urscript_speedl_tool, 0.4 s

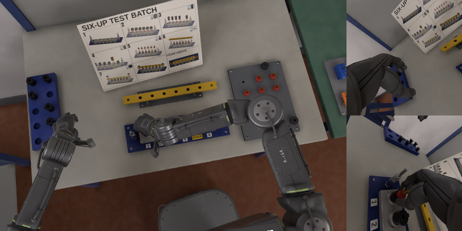R -109 1104 230, 0 100 0, -87 0 50, 18, tips 12 21 104, 20 52 105, 5 51 104, -8 36 47, -19 35 43. L -322 988 210, 0 100 0, 30 0 -95, 52, tips 12 -7 104, 20 -72 105, 5 -72 105, -8 -34 55, -18 -33 50. Base. Camera 1170, 0 97 25, 100 0 0

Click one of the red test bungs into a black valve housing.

speedl(in_tool([-0.007, -0.008, -0.094, 0.00, 0.00, 0.00]), a=5) # right
rq_move(120) # right
set_thumb([0.001, -0.028, 0.000]) # right
set_index([0.000, 0.038, 0.000]) # right
set_middle([-0.001, 0.034, 0.002]) # right
set_ring([0.000, -0.002, 0.009]) # right
set_little([0.000, -0.003, 0.006]) # right
speedl(in_tool([0.000, 0.000, 0.000, 0.00, 0.00, 0.00]), a=5) # left
rq_move(89) # left
set_thumb([0.000, 0.000, 0.000]) # left
set_index([0.000, 0.000, 0.000]) # left
set_middle([0.000, 0.000, 0.000]) # left
set_ring([0.000, 0.000, 0.000]) # left
set_little([0.000, 0.000, 0.000]) # left
set_base([0.000, 0.000, 0.000])
